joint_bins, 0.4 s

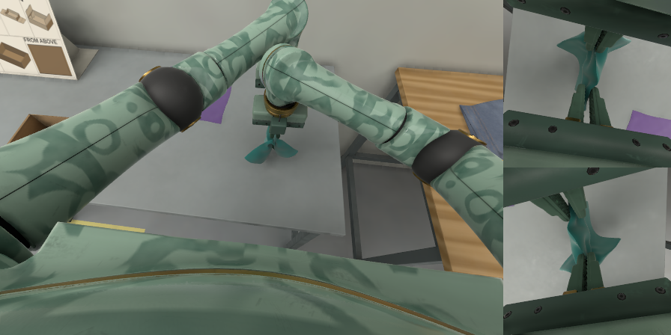R joints 62 12 -70 96 95 -127 116, 447 -13 948, 14 0 -99, 2 -100 0, 3. L joints 71 -12 -50 36 98 -132 -93, 521 -9 948, -26 -1 -97, -1 100 -1, 9. Torso joints 383. Base. Head 7 63. Camera 114 7 1399, 45 5 -89, 12 -99 0

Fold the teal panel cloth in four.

124 129 127 129 123 131 127 3 123 130 127 133 125 130 129 14 128 128 128 128 128 128
